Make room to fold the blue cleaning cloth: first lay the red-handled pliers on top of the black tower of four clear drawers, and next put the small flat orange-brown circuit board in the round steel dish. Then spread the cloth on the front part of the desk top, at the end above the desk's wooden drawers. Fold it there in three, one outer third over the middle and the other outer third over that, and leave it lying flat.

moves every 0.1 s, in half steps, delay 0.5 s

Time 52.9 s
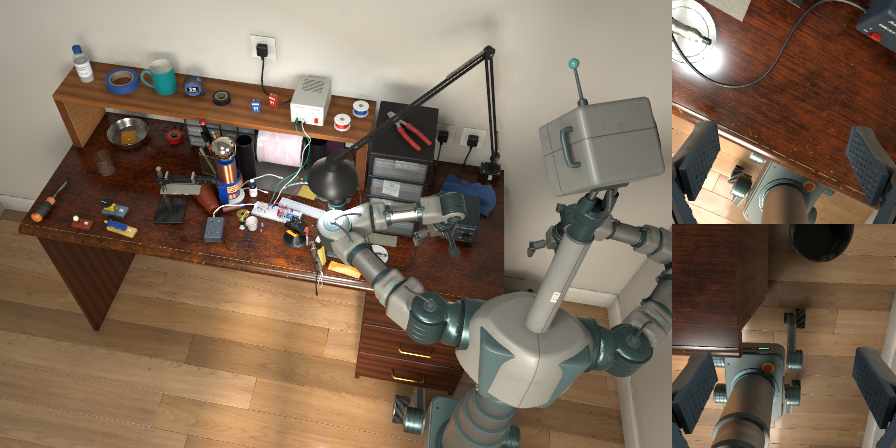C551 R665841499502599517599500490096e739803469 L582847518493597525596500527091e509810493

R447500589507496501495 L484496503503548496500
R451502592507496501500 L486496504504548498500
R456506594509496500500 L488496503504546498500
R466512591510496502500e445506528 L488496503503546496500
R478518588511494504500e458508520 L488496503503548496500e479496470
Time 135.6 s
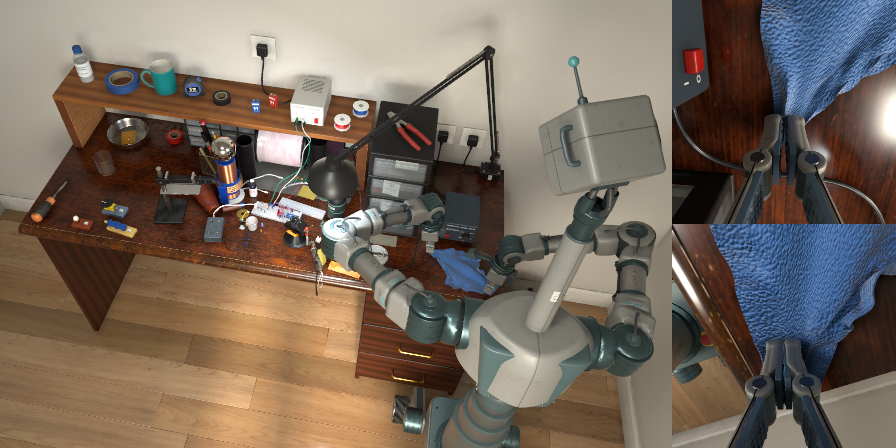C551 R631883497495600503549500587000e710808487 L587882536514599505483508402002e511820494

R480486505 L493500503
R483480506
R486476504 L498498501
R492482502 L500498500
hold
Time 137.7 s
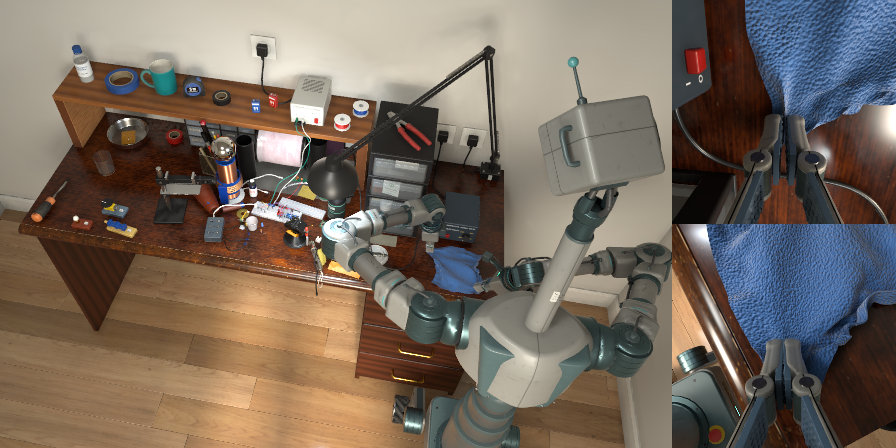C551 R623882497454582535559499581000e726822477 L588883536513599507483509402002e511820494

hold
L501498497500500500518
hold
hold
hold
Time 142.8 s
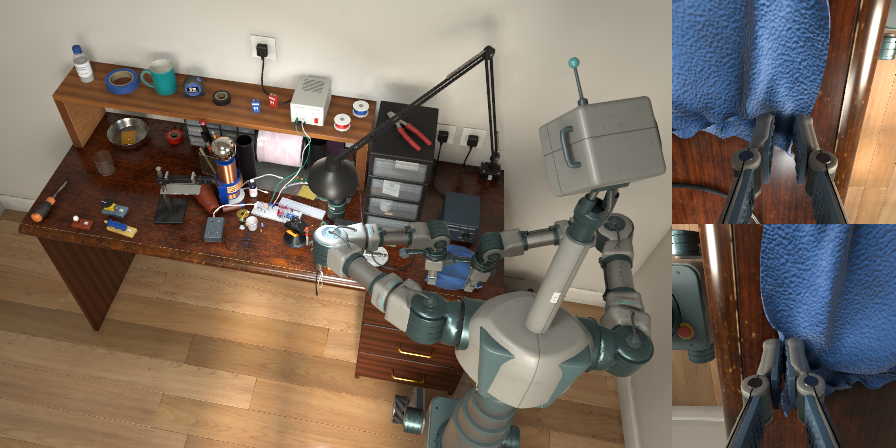C551 R616884499492600502511499599002e696804491 L587883507509600499483501401014e505820489

hold
hold
hold
R502490490498506501500 L496494486
R499474485498510501500 L494480478
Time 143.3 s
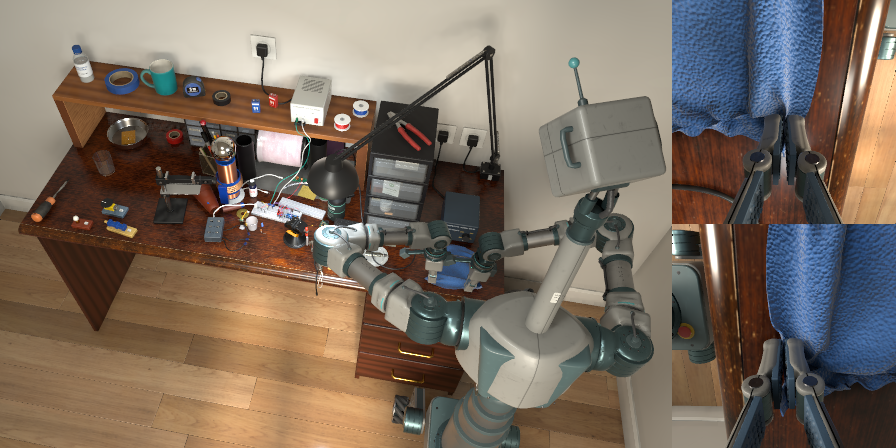C551 R616884499492600502511499599001e696805491 L587883507508600499483500402002e506820489

R499460494497508499500 L496464486498498501500
R503456505496504500500 L499456498496498502500
R506458522490502502500 L504458514492500502500
R510466535486500502500 L507462528486500502500
R511484541484500503500 L510476540484500503500e525488526
R510502544484500503500 L509494542484500503500e531494527
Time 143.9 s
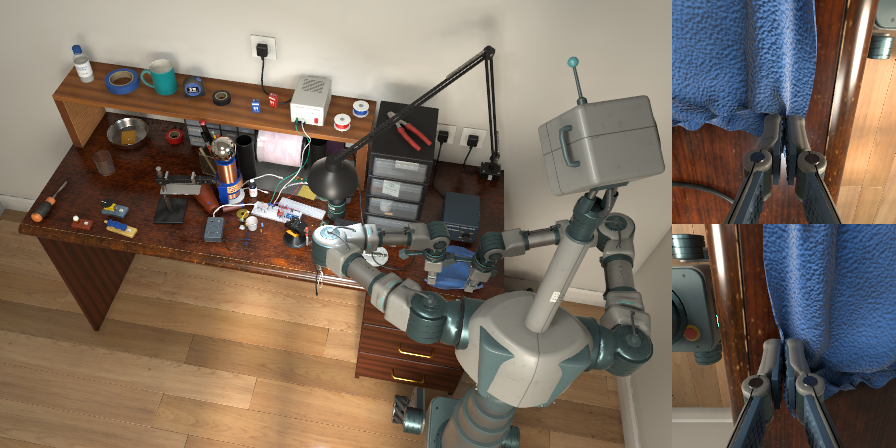C551 R616882498491600501515500599001e697804491 L586882505509600498483500402002e504820488

R508512540487500502500 L509510538486500502500
R506520532489500501500 L507520530489500501500
R507524523492500502500e484520503 L504524522492500502500
R506522517e490516502 L504522518495500503500
R503512507498500501500 L502512510
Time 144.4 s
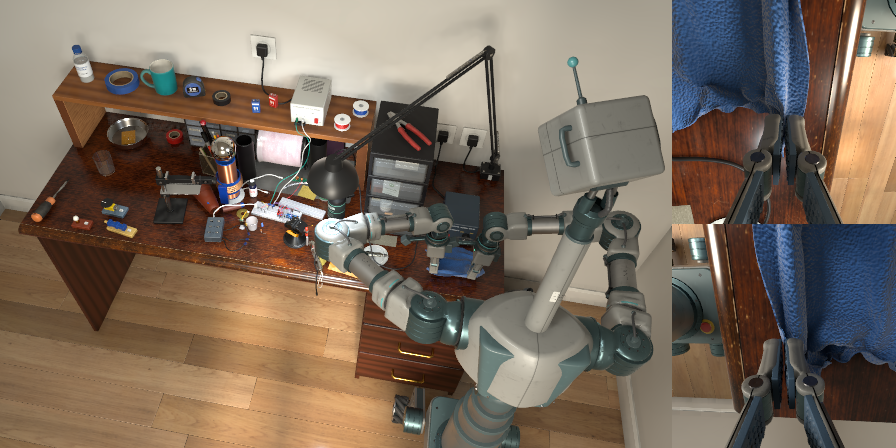C551 R617873505490599491516511598001e699802491 L587873510507599489484490402002e508816492

R503504501 L502504499
L501496497
R500496496
hold
hold
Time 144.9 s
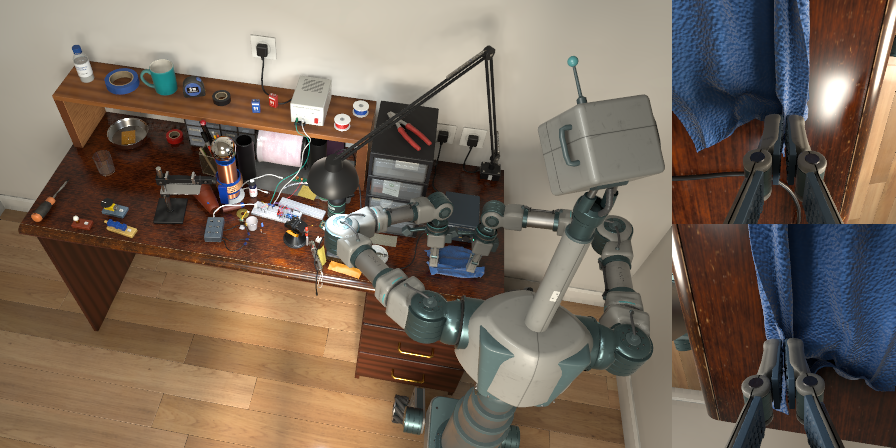C551 R619879514488598481516520597001e696808491 L588878519505597478484479404002e514818496

R503498512 L502498510
R506496522500500500514 L506496517500500500514
R506498517 L503496512
hold
hold
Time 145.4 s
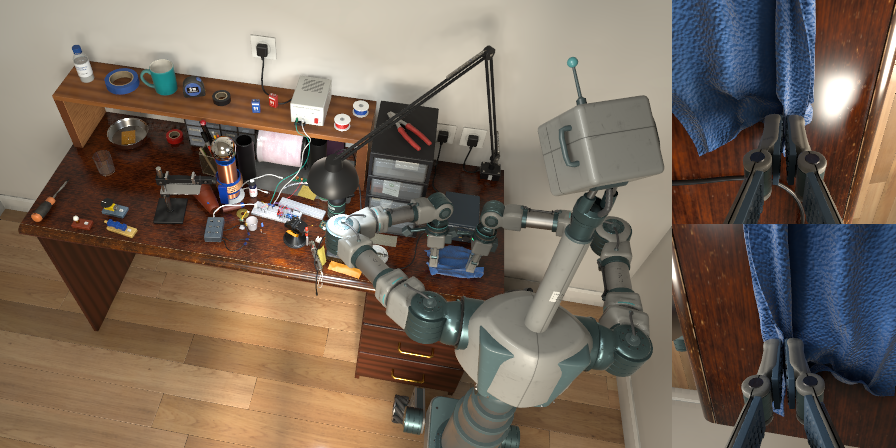C551 R619879514488597481516521596001e696809491 L588879519505597478484479404002e514819497

R502496499502500499500 L502498499502500499500
R503498512508500498500 L506498513508500498500
R505496524517500499500 L507496523514500498500
R505482524521500497500 L506484522519500498500
R508466516522500494518 L501470515521500499518
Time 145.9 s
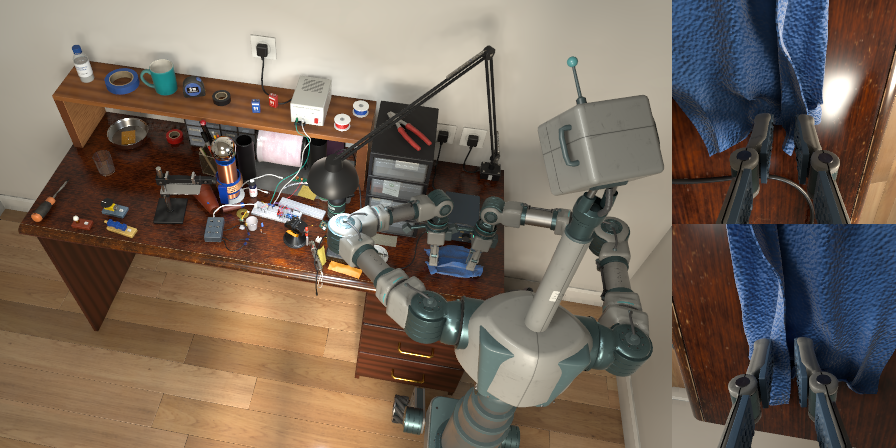C551 R619880518488597480516521596016e695809492 L589879522505597478484479404016e515819497

R514454502517500490500e501456497 L492458506520500504500
R522450490512500483540e498452496 L484452499517502512540
R534450477505500473540e486452498 L477452493513502523535
R545454470497500466540e481454498 L471454490510500531540
R540462472494500469529e479466499 L471460490506500531527
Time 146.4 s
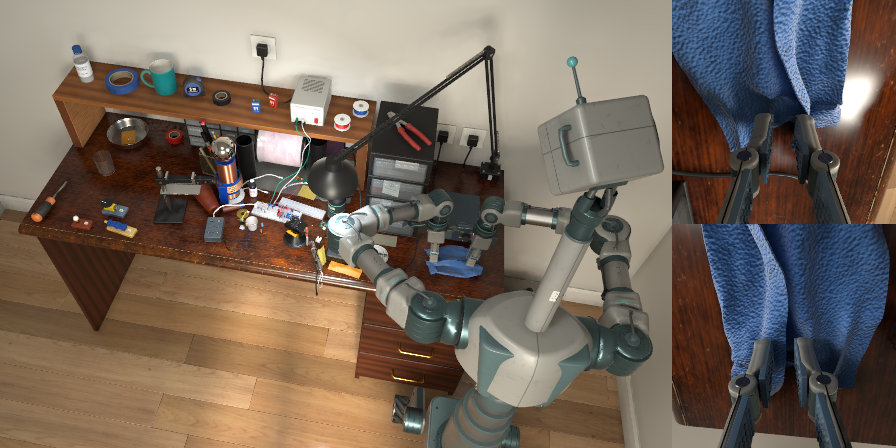C551 R620878522490599490516511598016e695807492 L589878526507599487483488402016e515818497

R530472479493500477500e478476500 L475468490504500527500
R516484488496500486500e487488500 L486480493501500517500
L496492495
R503500496
hold
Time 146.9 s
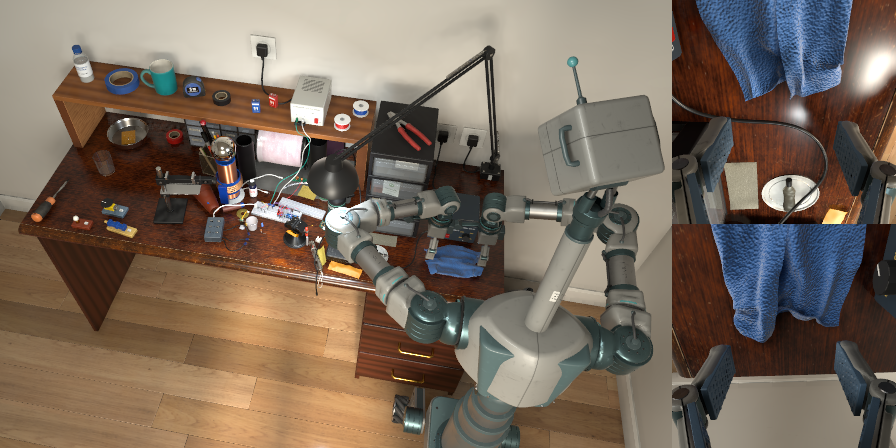C551 R626867520506600500516499599074e694793491 L585867526495600501483500401075e514811497

R501496497
hold
R497504504503504505485 L507504501501496493483
R491516518505512515500 L515518508501488484500
R484526527508518523466 L522528514500480476464
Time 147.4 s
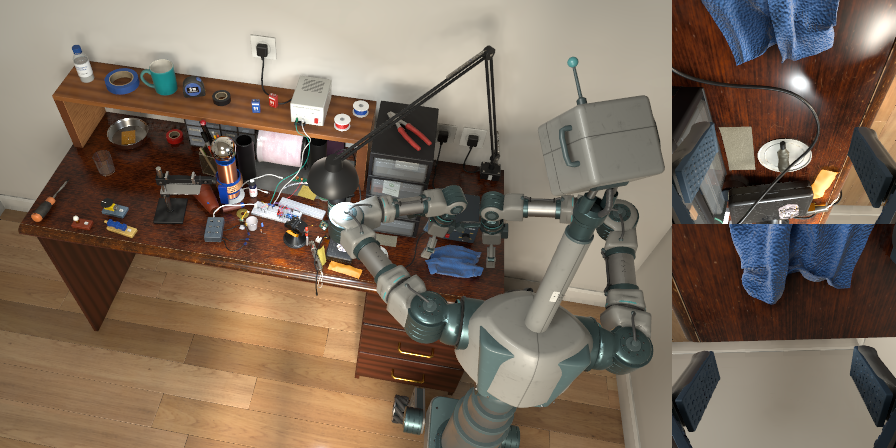C551 R631863517520598496516500599093e692790490 L580862525479598503483500401094e516808499

R479532534511522528500 L527532516499478470500
R477534535510524531472 L528532518501478469471
R478534537511524532500 L526532518501476469500
R479532534512522530475 L525530515502478471475
R484526527509518524500 L522526514501482475500
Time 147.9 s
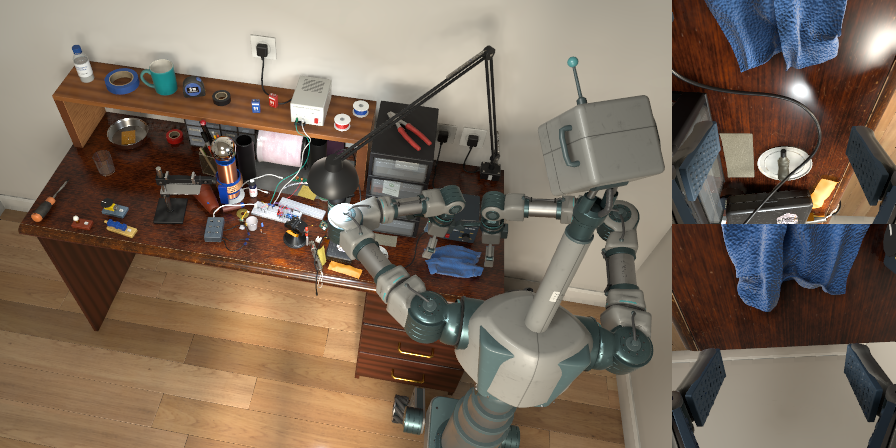C551 R630864519515599497521499598079e694791490 L582864526485599503487501401085e515809498

R488516517506512517500 L516516510500488482500
R496504506 L508504503500494491500
hold
hold
hold
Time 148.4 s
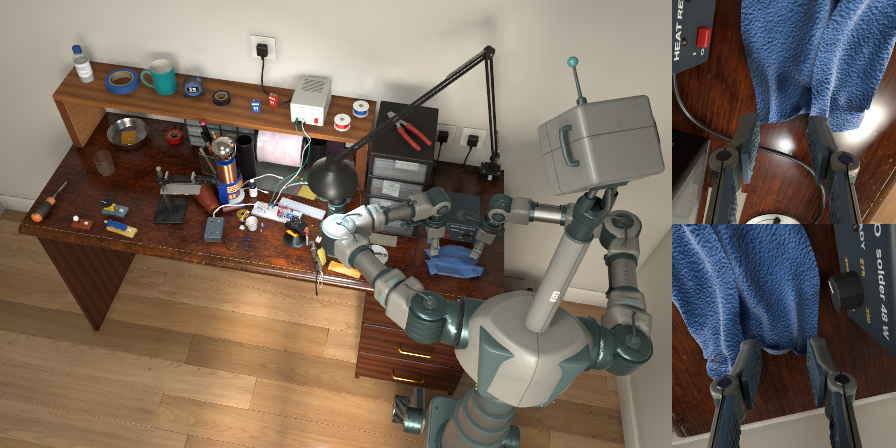C551 R624874529489599506541499591029e699802490 L589874531512599502509501400031e511817494

R501514497e495506503 L501514497e503502501
R501530497 L502530499e503508501
R501534497501500502500 L503534501
R501530497 L502530499
R503516496 L503516496502498499500
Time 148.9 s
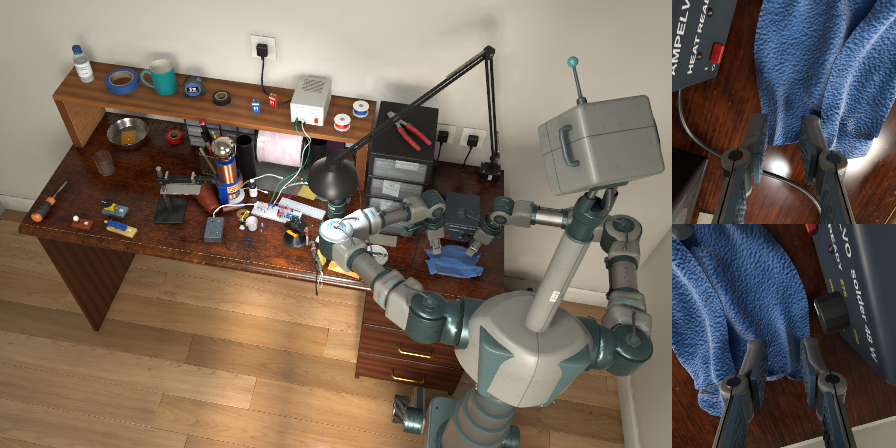C551 R622877531482598509546500589025e701805490 L591876533521598503515500401025e510819493

hold
hold
R502508499500500500490 L502510499498500501490
R501508497500500500490 L502510499498500501490
R501508497499500498490 L501510497500500500490
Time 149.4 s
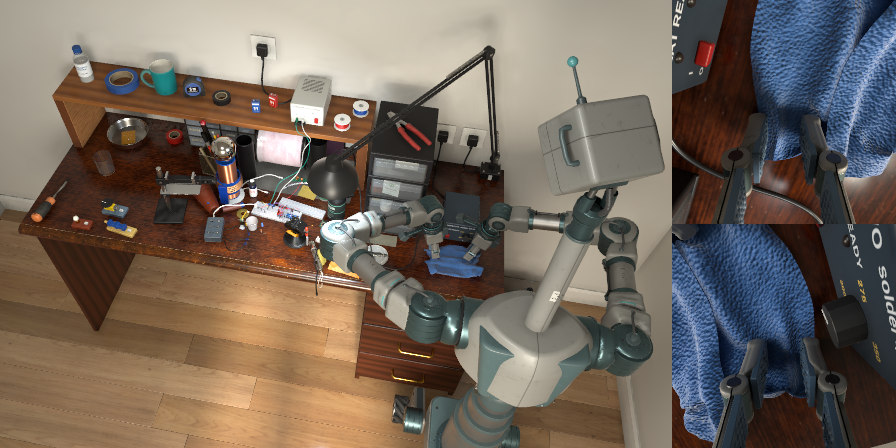C551 R622883531481598510546500589025e700808490 L591883533521598503514500401025e510821493

L499510498500500500492
L499510498498500501493
hold
L499508498500500500495
R504508498500500500492
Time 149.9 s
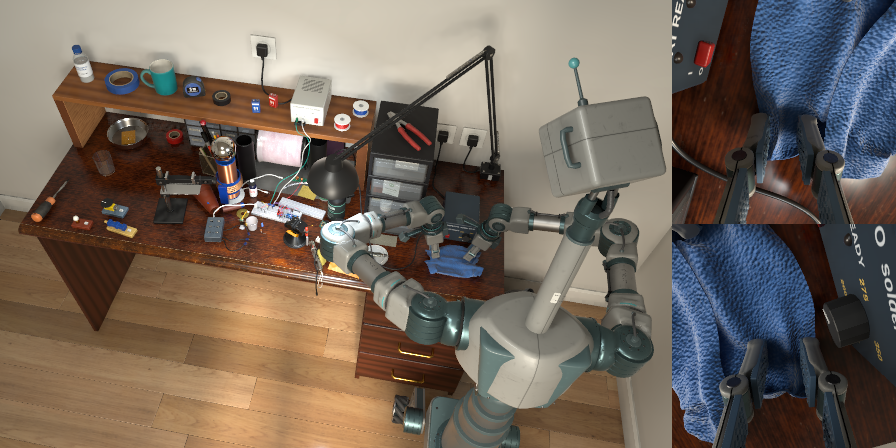C551 R622884531481598511546499589025e700808490 L591883533521598504515501401016e510821493

R504508498500500500492
R502508499500500500494
hold
hold
hold
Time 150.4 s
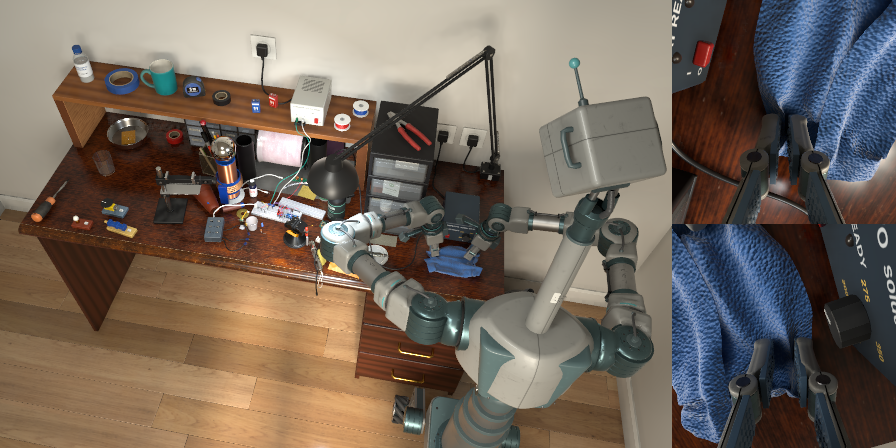C551 R622884531482598510546499589015e700808490 L591883533521598504515500401005e510821493

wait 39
R502488495500498500500 L500490496501502502500
R500470491501496497500 L500472491504504503500
R498456486505494496495 L501458488506506504500
R498452477508492494500 L499454483508508503500
R498458468513488490500e491458500 L500456476514512507500
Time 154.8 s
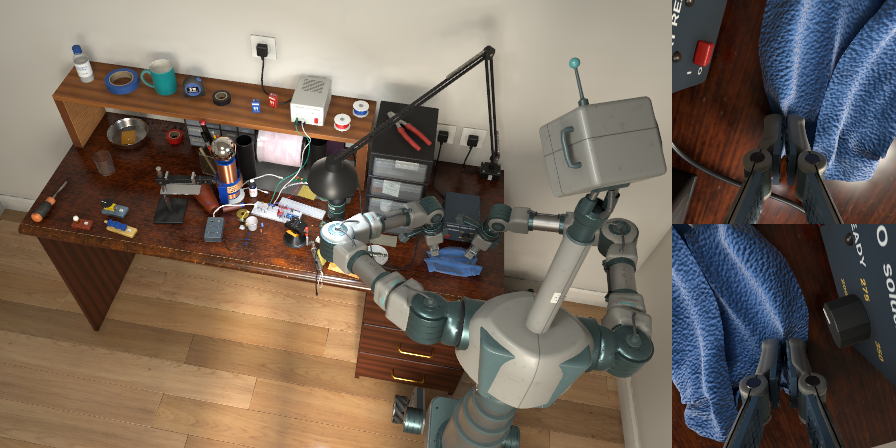C551 R622884531482598511546499589004e700808490 L591883533521598504515501401002e510821493

R495468461517482485500 L498464468520518510500
R491482453521478483500 L496482464525520510500
R492498451521478483500 L495498462524520509500
R495512456517482485500 L496512464521520508500
R494518463515486489500 L496520469519516507500
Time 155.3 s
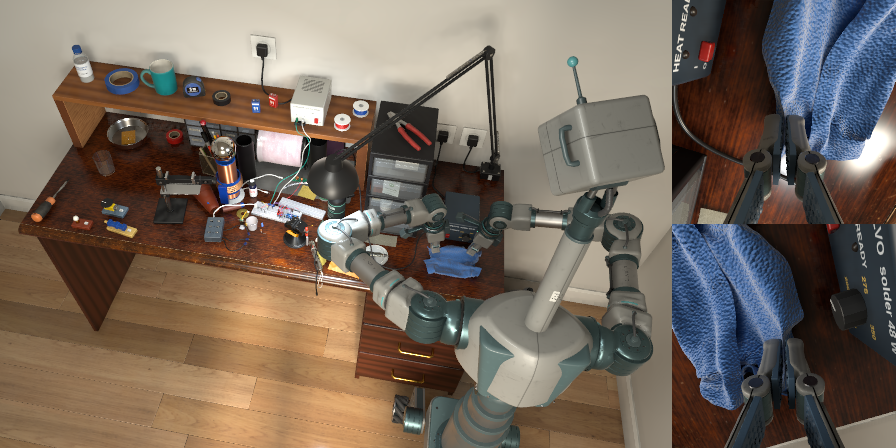C551 R621876529484598513542495590002e701803490 L590876531519598507511505401002e509818492

R494522469512490492500 L498522472515512504500
R497522475510492493500 L499522479512510501500
R499514485505494497500 L500512487507506501500
hold
R504498498
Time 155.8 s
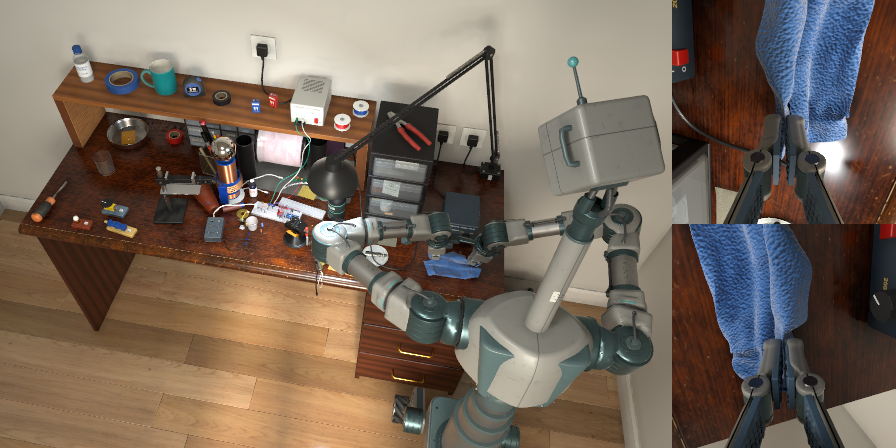C551 R619874516495595530522472593001e697794490 L589874521514595526491528404002e505817489

hold
L501498497
hold
L501500497
hold
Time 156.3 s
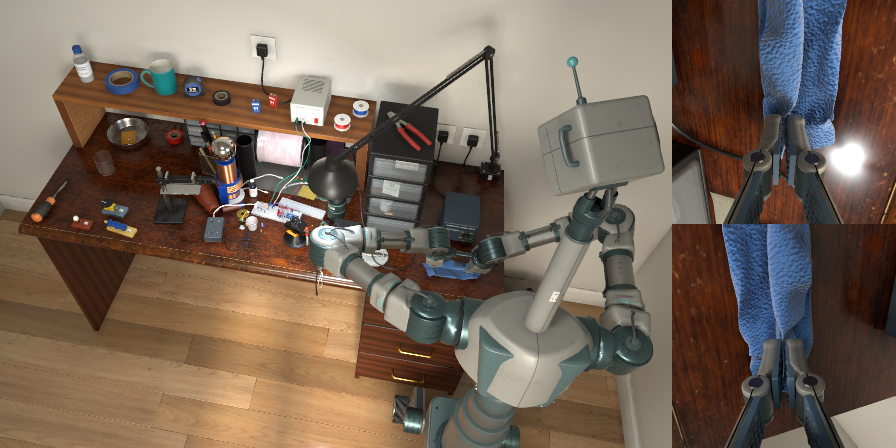C551 R618878512496594535515466593001e693795491 L589877518514593533485535407002e503819487

hold
L500498500
hold
L501498497
R501498497
R501498493 L501496493
R501498488502500499514 L499496489500500500514
